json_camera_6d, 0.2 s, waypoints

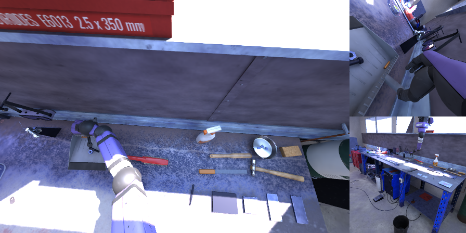R -550 81 747, -17 8 98, -99 -5 -16, 54, tips 15 13 122, 21 82 123, 4 82 123, -13 83 119, -28 84 106. Base. Head 5 69. Camera 1712, 0 -36 -93
{"arm": {"position": [-0.550, 0.081, 0.747], "rotation": [-0.039, 0.995, -0.087, -0.985, -0.053, -0.162], "gripper": 0.054, "thumb": [0.015, 0.013, 0.122], "index": [0.021, 0.082, 0.123], "middle": [0.004, 0.082, 0.123], "ring": [-0.013, 0.083, 0.119], "little": [-0.028, 0.084, 0.106]}, "base": [0.000, 0.000, 0.000], "head": [0.080, 1.200]}

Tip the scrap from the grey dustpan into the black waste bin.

{"arm": {"position": [-0.555, 0.078, 0.750], "rotation": [-0.012, 0.997, -0.078, -0.986, -0.024, -0.163], "gripper": 0.055, "thumb": [0.015, 0.012, 0.122], "index": [0.021, 0.082, 0.123], "middle": [0.004, 0.081, 0.123], "ring": [-0.013, 0.083, 0.119], "little": [-0.028, 0.084, 0.106]}, "base": [0.000, 0.000, 0.000], "head": [0.080, 1.200]}
